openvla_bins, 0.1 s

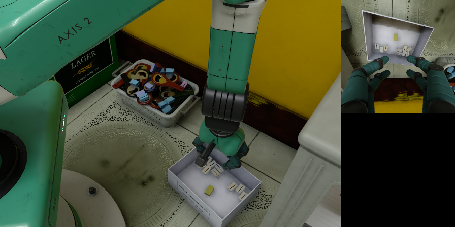R 118 96 782, 9 48 87, -83 -45 34, 37, tips 18 -27 147, 18 27 147, -18 27 147, -18 -27 147. Camera 801, 0 -67 -75

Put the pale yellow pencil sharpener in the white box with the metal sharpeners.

done
